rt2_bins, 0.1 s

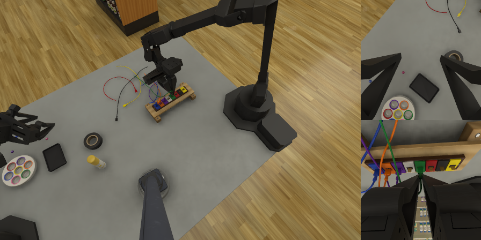R 253 -221 70, -55 -5 -83, 10 -100 0, 3. L 336 207 128, 35 -44 -83, -80 -60 -2, 66. Camera -107 -33 647, 38 -24 -90, -53 -85 0

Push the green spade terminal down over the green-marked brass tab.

0 128 128 129 129 128 128 177 128 128 128 128 128 128 0
